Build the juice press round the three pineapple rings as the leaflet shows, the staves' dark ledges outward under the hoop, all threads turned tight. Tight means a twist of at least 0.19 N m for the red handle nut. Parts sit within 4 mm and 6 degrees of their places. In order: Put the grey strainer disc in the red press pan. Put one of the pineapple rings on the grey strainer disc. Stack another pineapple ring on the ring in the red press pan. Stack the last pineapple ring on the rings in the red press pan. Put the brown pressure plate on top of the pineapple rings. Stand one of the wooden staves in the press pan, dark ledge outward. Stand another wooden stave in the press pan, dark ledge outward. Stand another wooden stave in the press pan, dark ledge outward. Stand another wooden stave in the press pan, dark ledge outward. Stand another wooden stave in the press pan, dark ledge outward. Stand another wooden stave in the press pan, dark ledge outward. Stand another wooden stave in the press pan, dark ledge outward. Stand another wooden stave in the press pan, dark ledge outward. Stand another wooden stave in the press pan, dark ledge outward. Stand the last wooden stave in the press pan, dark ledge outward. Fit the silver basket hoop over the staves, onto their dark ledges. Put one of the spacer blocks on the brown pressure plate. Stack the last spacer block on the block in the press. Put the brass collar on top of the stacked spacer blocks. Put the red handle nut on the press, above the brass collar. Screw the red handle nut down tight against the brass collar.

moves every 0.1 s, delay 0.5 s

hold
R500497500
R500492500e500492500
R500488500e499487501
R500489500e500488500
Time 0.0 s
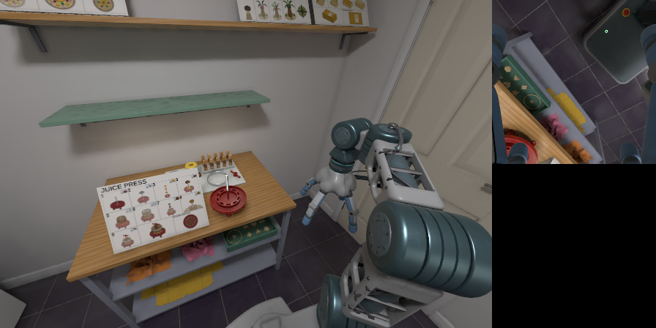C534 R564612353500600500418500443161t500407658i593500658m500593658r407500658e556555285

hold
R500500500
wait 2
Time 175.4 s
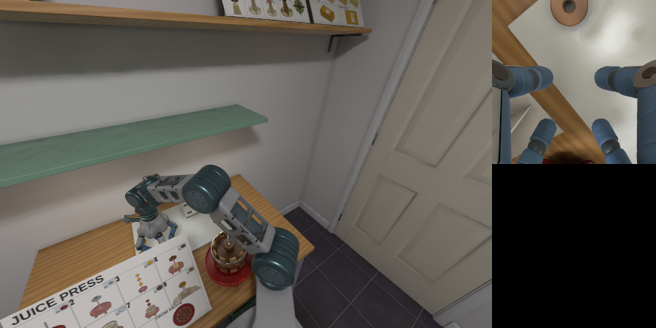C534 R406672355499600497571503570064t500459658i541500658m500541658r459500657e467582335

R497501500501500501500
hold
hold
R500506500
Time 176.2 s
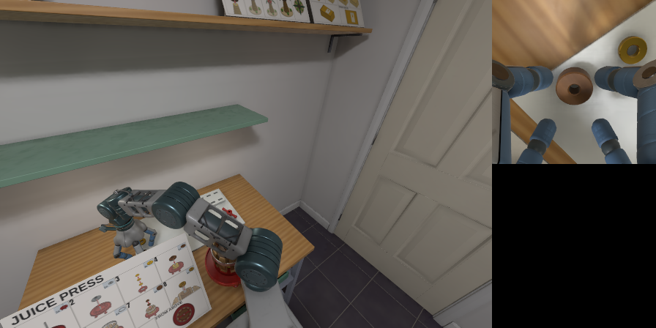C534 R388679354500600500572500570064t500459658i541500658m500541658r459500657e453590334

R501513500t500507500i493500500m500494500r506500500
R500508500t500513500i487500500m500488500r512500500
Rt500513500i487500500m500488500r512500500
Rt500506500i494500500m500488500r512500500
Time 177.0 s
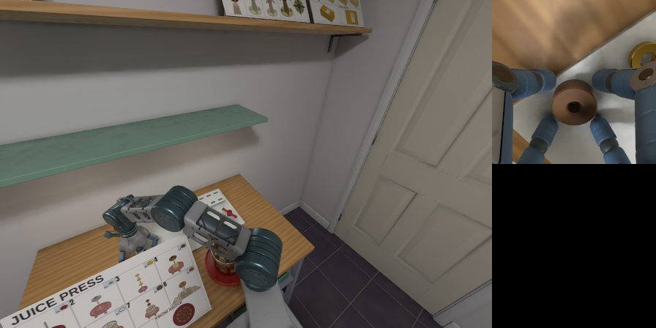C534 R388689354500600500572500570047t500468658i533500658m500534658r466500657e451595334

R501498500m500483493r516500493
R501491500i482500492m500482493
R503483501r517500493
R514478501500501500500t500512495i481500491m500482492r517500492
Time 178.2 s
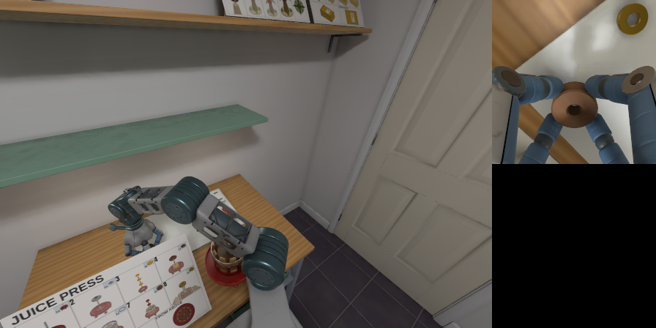C534 R401676355499600500574501567039t500472657i529500657m500530657r471500657e468582335

R559469504498504499500
R559468503498504499500
R560468501
R558468494
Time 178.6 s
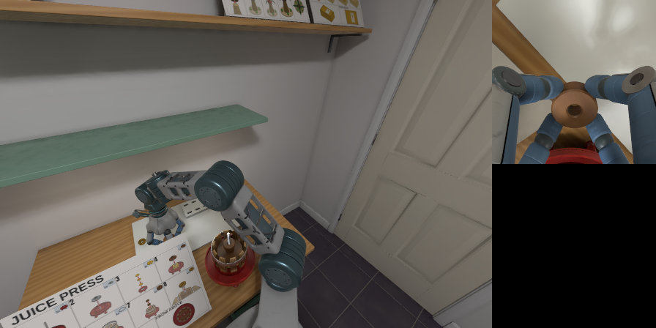C534 R426662358498600499578502562039t500472657i528500657m500530657r471500657e492568333

R555470486501498499500
R549477481501496499500
R541486479501494498500
R531496483501495498500
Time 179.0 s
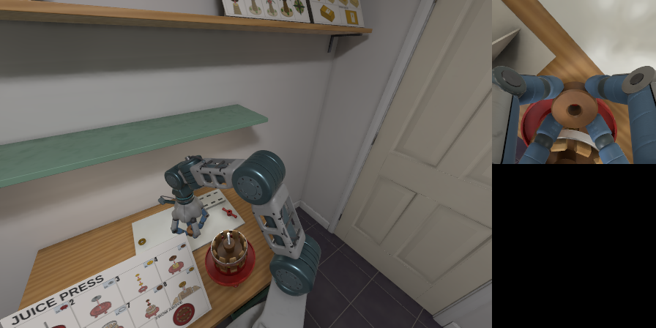C534 R452648360499600497582503558039t500472657i528500657m500530657r471500657e515560326

R522502488501496499500
R511503494
R503501498
hold
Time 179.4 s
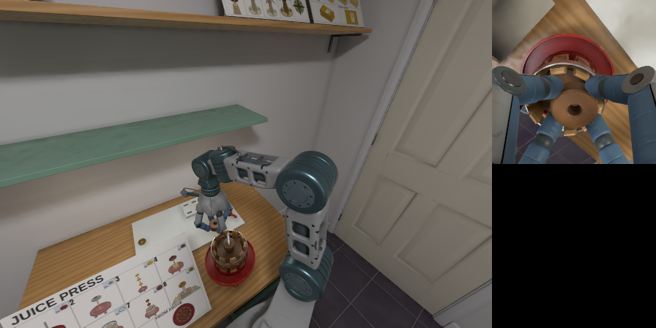C534 R474637354499600498579502561039t500472657i528500657m500530657r471500657e535556314

hold
R499501500
R498502500
R499503499
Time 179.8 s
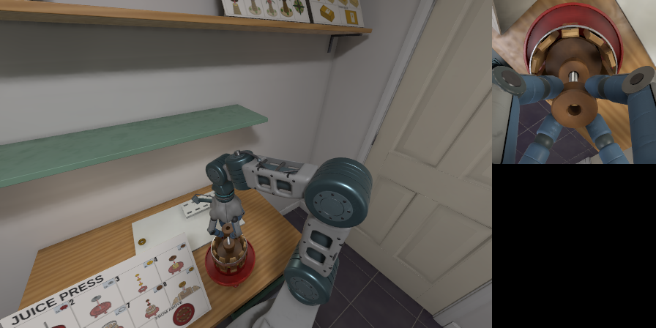C534 R482638350499600500576500565039t500472657i528500657m500530657r471500657e540555310

R500504499
R500506500
R500509500
R500516500
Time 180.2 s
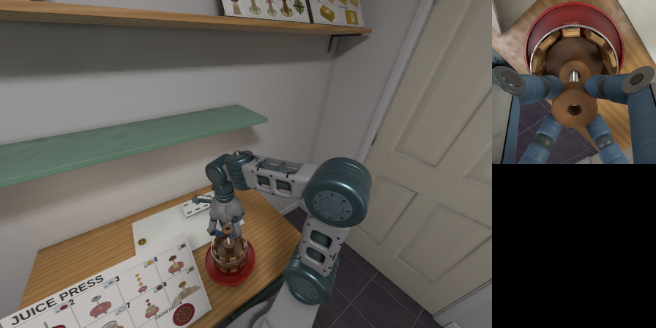C534 R482638350500600500576500565039t500472657i528500657m500530657r471500657e540555311

R500524500
R500528500
R500526500
R500517500
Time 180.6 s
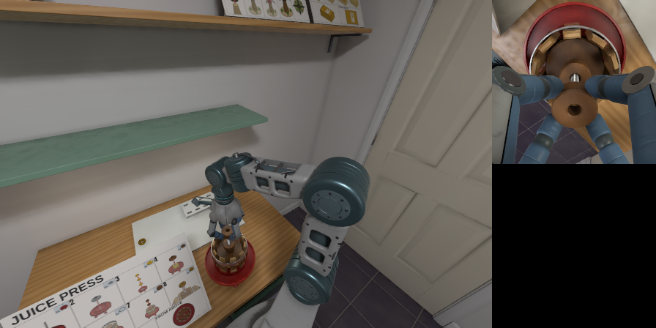C534 R482641350500600500576500565039t500472657i528500657m500530657r471500657e540555311

R500508500
R500503500
hold
hold
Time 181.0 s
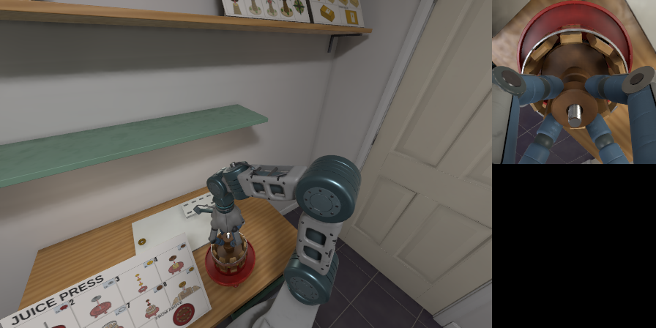C534 R482652350500600500576500565039t500472657i528500657m500530657r471500657e536556313

Rt500511496i482500493m501482493r517500493
Rt500504499i494500498m500494498r506500498
Rt500499500i501500500m500501500r499500500
Rt500497500i503500500m500503500r497500500
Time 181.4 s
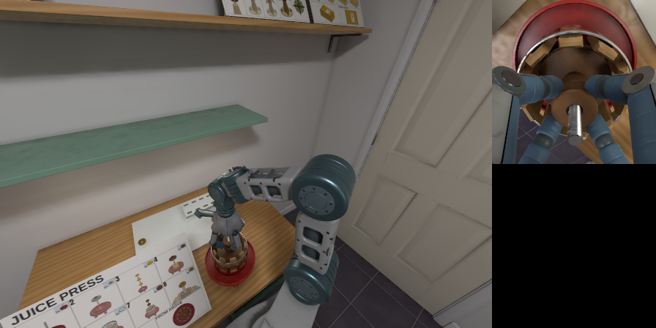C534 R482654350500600500576500565040t500471657i529500658m500531657r470500657e535556314

Rt500495500i505500500m500505500r495500500
Rt500490500i510500500m500510500r490500500
Ri508500500m500507500r493500500
Rt500495500m500503500
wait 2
R500499500
R500491500500501500500
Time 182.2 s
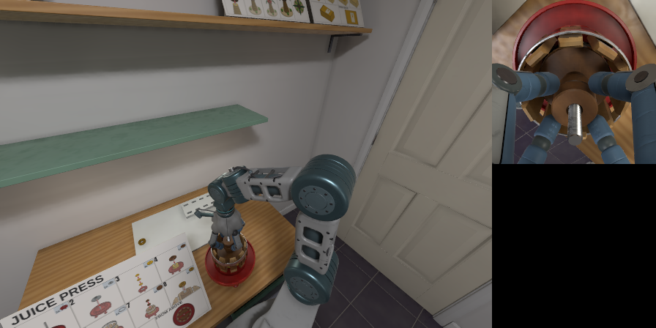C534 R482654350500600500576500565056t500463657i537500658m500538658r463500657e535556314

R499482501500503500500
R495473503499508499500
R489469504498512499500
R481476507497513499500
R475487511498512500500
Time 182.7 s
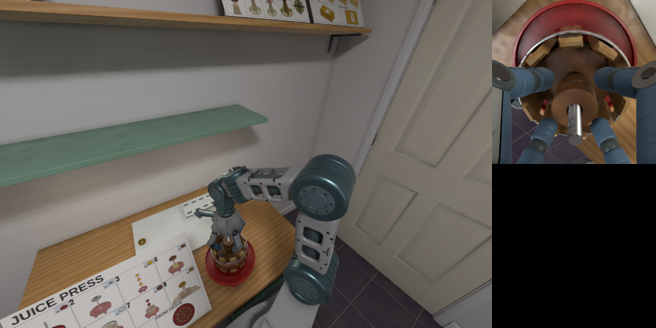C534 R482654350500600500576500564060t500461657i540500658m500539658r460500657e536556314

R466499515498510500500
R459508516499507501500t500505500i494500500m500495500r505500500e465509524
R454516516500502501500
R454520513501499501500t500505500i494500500m500495500r505500500
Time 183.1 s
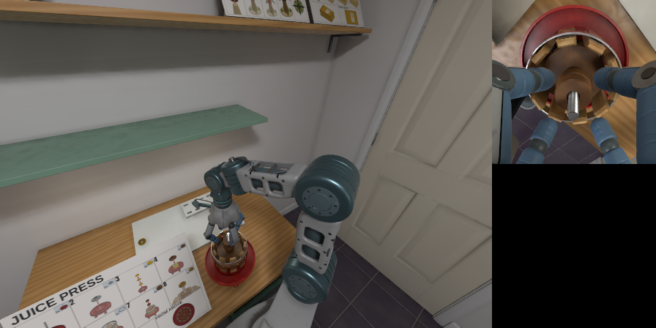C534 R479642351500600498584501554060t500461657i540500658m500539658r460500657e535556314

R452521512501497501500t500501499i497500499m500497499
R451521510501496501500t500506498i490500496m500490497r509500497
R451521509501495501500t500503500i495500499m500496499r504500499
R451521508502495501500t500507498i489500496m500489496r510500496
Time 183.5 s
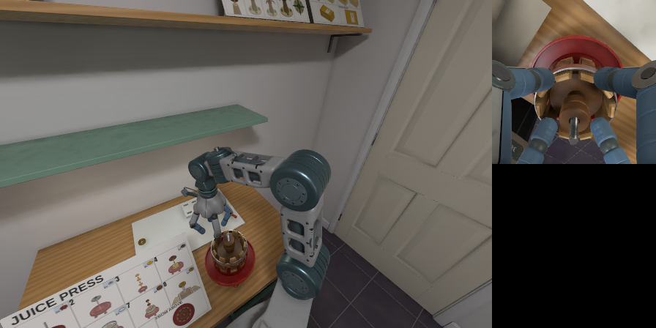C534 R463642357500600495590502543055t500463657i537500658m500537658r463500657e520559324

R451521508502495501500t500498501i503500501m500503501r497500501
R451521507502495501500i506500502m500505502r496500502e456524512
R450521508502495501500
R451522508502495501500
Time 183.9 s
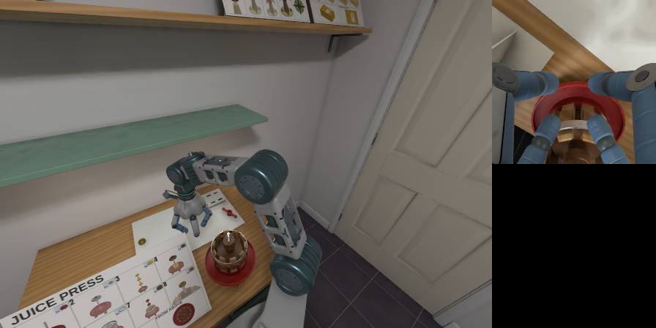C534 R443651361500600496588502547042t500469656i529500656m500530656r469500656e500565332

R451522508501495501500
R451521507501495501500
R451521508502495501500
R451521508502495501500
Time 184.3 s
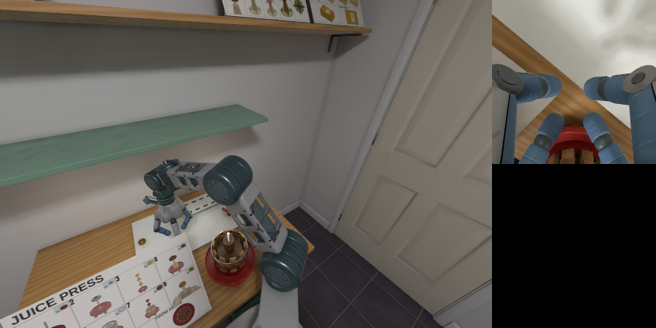C534 R421660364500600497585501553043t500468657i530500657m500530657r469500657e481575337

R452520507501495500500
R456518507501495501500
R466515505502496501500
R477510504502497501500
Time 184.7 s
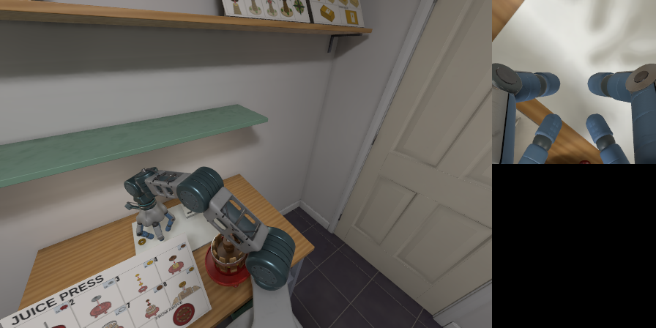C534 R400670367500600498581501559046t500468657i532500657m500532657r468500657e461587340

R488504502
hold
R500500501
hold
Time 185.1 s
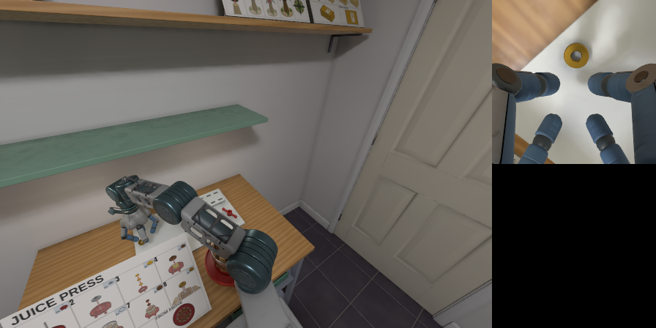C534 R381678370501600499577500564046t500468657i532500657m500532657r468500657e444600341

R500501501
R500506501
R501512501
R500516500e499511502
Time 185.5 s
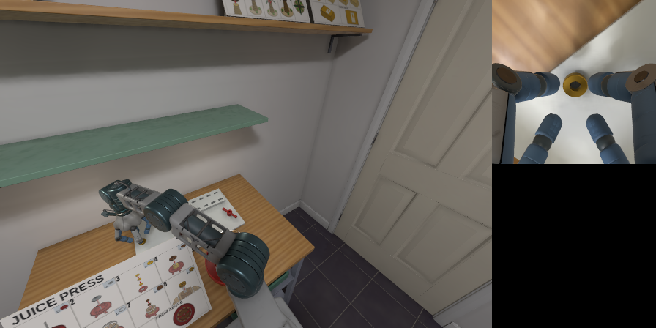C534 R377680371500600500575500566046t500468657i532500657m500532657r468500657e441603340

R500517500
R500516500
R500513500t500505500i494500500m500494500r506500500
R500507500t500511500i488500500m500488500r512500500
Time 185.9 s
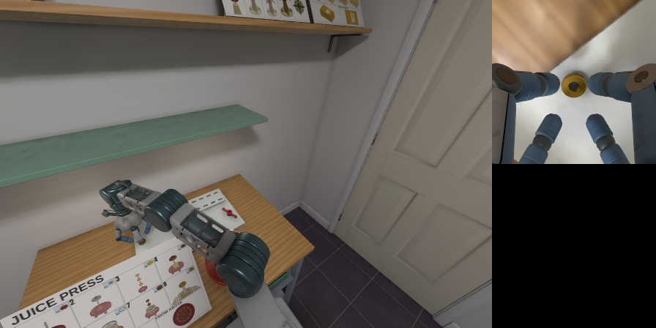C534 R377682371500600500575500566046t500468657i532500657m500532657r468500657e441604340

Rt500511500i488500500m500488500r512500500
Rt500512500i488500500m500488500r512500500
R500501500t500504498i494500497m500494497r506500497
Rt500511493i482500489m500482489r518500489
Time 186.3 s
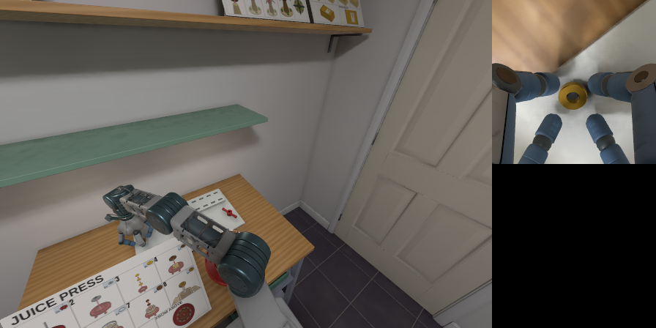C534 R377689371500600500575500566046t500468657i532500657m500532657r468500657e440608341

Rt500518488i471500481m500471481r529500481
Rt500519489i470500481m500470481r530500481
R500500500t500516491i472500483m500473483r528500483
R500495499t500511494i479500487m500479487r521500487
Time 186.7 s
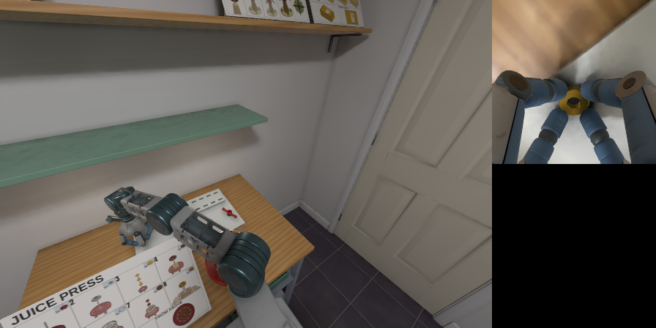C534 R377689371500600500575500566025t500478659i522500659m500522659r478500659e440608341

R502487499t500512493i478500486m500478486r522500486
R510481498t500513493m500477485r523500485
R521479498499501500500
R534476496
